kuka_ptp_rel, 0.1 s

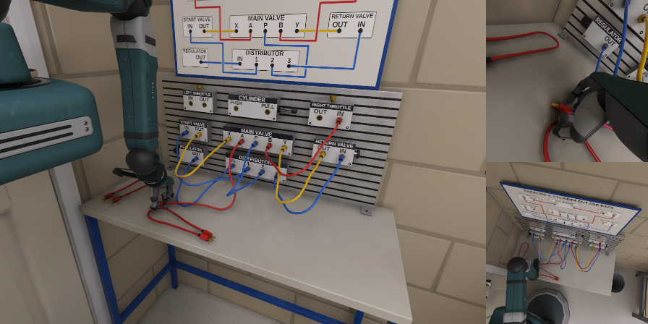R joints -20 78 111 -45 12, 455 169 -1, -6 11 -99, 98 19 -3, 13, tips 17 27 106, 18 66 108, 6 44 74. Torso joints 787. Camera -59 -391 466, 81 43 -39, 47 -88 2

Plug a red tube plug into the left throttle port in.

GRIP(12.4)
SET_index({index_x 0.0, index_y -2.5, index_z 0.0})
